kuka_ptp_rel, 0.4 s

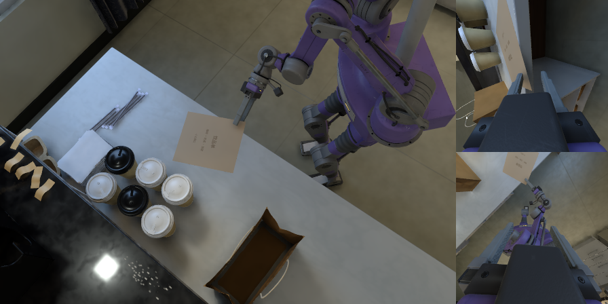R joints -36 9 32 -4 84 37, 286 14 1338, 0 0 -100, 0 -100 0, 80. L joints -38 43 162 -64 85 4, 417 62 792, 56 64 -52, -34 -39 -86, 38. Torso joints 293. Camera 426 629 1917, 4 -38 -92, -99 13 -9

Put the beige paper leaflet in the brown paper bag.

R: PTP_REL {A1 -0.03, A2 0.08, A3 -0.03, A4 -0.01, A5 0.01, A6 0.03}
L: PTP_REL {A1 1.24, A2 -3.63, A3 -2.96, A4 0.07, A5 -1.05, A6 -0.53}
L: GRIP(0.0)
